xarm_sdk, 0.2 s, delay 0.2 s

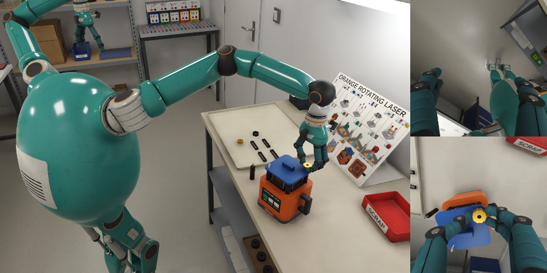R 271 -698 186, 0 -1 -100, -45 -89 1, 21, tips 0 -19 145, 12 20 146, -12 18 146. L 300 301 391, 0 0 -100, 0 -100 0, 126, tips 0 75 145, 12 -74 147, -12 -74 147. Base. Camera -486 -869 772, 67 49 -55, 57 -82 -3
right.set_servo_cartesian([271.1, -697.7, 185.8, 179.7, -0.1, -26.8])
right.set_gripper_position(143)
right.move_thumb(0.0, -19.4, 145.3)
right.move_index(11.5, 19.6, 145.9)
right.move_middle(-11.5, 18.4, 146.2)
left.set_servo_cartesian([299.7, 300.5, 390.8, 179.9, 0.0, 0.0])
left.set_gripper_position(850)
left.move_thumb(0.0, 75.1, 145.4)
left.move_index(11.5, -74.1, 146.5)
left.move_middle(-11.5, -74.1, 146.5)
base.move(0.0, 0.0, 0.0)

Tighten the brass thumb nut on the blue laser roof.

right.set_servo_cartesian([271.5, -698.6, 185.2, 179.7, -0.1, -53.3])
right.set_gripper_position(113)
right.move_thumb(0.0, -15.2, 144.1)
right.move_index(11.5, 17.7, 145.9)
right.move_middle(-11.5, 15.3, 146.2)
left.set_servo_cartesian([299.9, 300.3, 390.7, 179.9, 0.1, 0.0])
base.move(-0.2, 0.0, 0.0)
